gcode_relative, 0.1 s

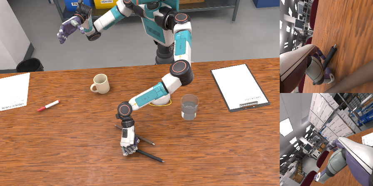R 583 -86 391, 41 91 -4, 91 -41 3, 93, tips 15 -10 122, 21 103 119, 4 105 123, -13 105 119, -28 101 98. L 695 429 0, -16 47 -87, -94 -33 0, 14, tips 17 -25 104, 17 -71 105, 7 -36 86, -9 -31 78, -18 -32 70. Camera 997 933 1165, -38 -50 -78, -71 70 -10

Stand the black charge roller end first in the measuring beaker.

T1 G91 G1 X0.1 Y-0.1 Z0.0
T2 G91 G1 X0.6 Y-0.7 Z-0.1 A-0.3 B0.1 C0.0 S14.1
